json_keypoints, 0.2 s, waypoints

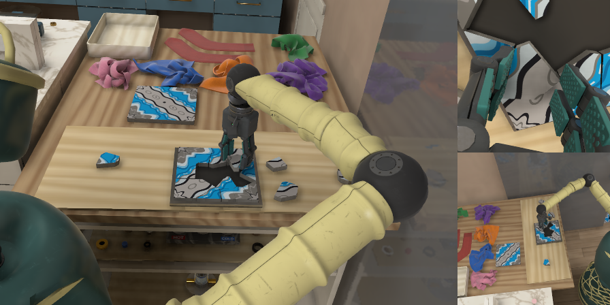R 720 59 880, 0 0 -100, -10 100 0, 50. Base. Camera -63 -492 1615, 64 47 -60, 63 -77 6
{"arm": {"points": [719.3, 58.4, 1000.5, 723.3, 23.8, 880.4, 716.5, 93.7, 880.6]}, "base": [0.0, 0.0, 0.000]}

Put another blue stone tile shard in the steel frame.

{"arm": {"points": [719.6, 58.1, 998.4, 723.2, 27.9, 878.3, 717.2, 89.1, 878.5]}}
